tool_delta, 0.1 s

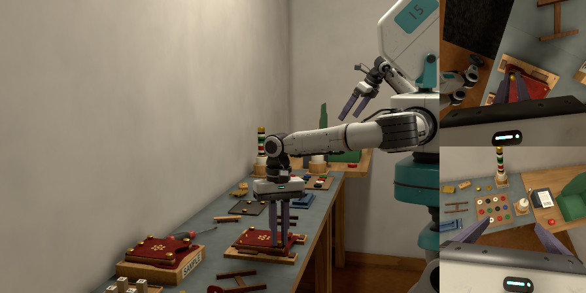R 553 207 1988, -43 82 38, 66 0 75, 128. L 143 451 1181, 0 100 0, -98 0 -18, 17. Base. Camera 1338, -1 16 99, 100 4 0

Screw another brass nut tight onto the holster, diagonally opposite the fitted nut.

R500500500 L500500500500500554491
